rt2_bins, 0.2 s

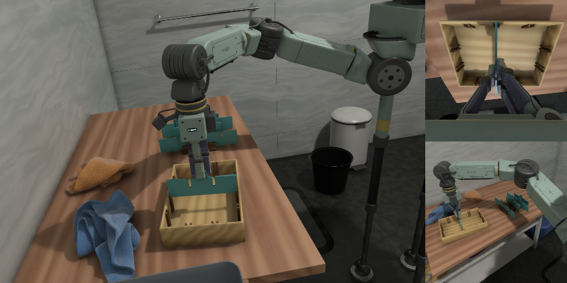R 802 184 112, 0 0 -100, -21 -98 0, 3. Camera 872 850 517, -14 -88 -45, -97 20 -10

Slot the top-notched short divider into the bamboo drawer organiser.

0 128 128 124 128 128 128 255
